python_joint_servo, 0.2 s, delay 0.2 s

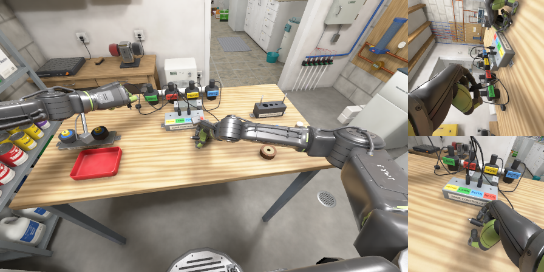R joints 68 36 -86 103 36 -52 95, 537 -35 -3, 4 48 -88, 100 -8 0, 15, tips 17 26 106, 17 68 108, 6 44 74, -10 40 66, -21 39 60. L joints 109 50 -128 90 23 11 25, 639 202 137, 77 -10 -64, -10 96 -27, 2, tips 18 -35 105, 18 -58 107, 6 -45 62, -10 -43 55, -22 -42 51. Torso joints 396. Base. Camera 101 -10 504, 67 -9 -74, -13 -99 0
right.servo_j([1.187, 0.636, -1.506, 1.789, 0.622, -0.902, 1.655])
right.gripper.move(0.015)
right.move_thumb(0.017, 0.026, 0.106)
right.move_index(0.017, 0.068, 0.108)
right.move_middle(0.006, 0.044, 0.074)
right.move_ring(-0.010, 0.040, 0.066)
right.move_little(-0.021, 0.039, 0.060)
left.servo_j([1.907, 0.880, -2.240, 1.564, 0.404, 0.197, 0.438])
left.gripper.move(0.002)
left.move_thumb(0.018, -0.035, 0.105)
left.move_index(0.018, -0.058, 0.107)
left.move_middle(0.006, -0.045, 0.062)
left.move_ring(-0.010, -0.043, 0.055)
left.move_little(-0.022, -0.042, 0.051)
torso.move(0.396)
base.move(0.000, 0.000, 0.000)

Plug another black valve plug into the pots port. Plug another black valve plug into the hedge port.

right.servo_j([1.185, 0.634, -1.508, 1.785, 0.621, -0.901, 1.655])
right.gripper.move(0.016)
right.move_thumb(0.017, 0.025, 0.107)
right.move_index(0.017, 0.067, 0.108)
right.move_little(-0.021, 0.039, 0.059)
left.servo_j([1.805, 0.872, -2.145, 1.431, 0.278, 0.361, 0.231])
left.gripper.move(0.000)
left.move_thumb(0.019, -0.043, 0.101)
left.move_index(0.020, -0.048, 0.101)
left.move_middle(0.006, -0.046, 0.061)
left.move_ring(-0.010, -0.043, 0.054)
left.move_little(-0.022, -0.043, 0.051)
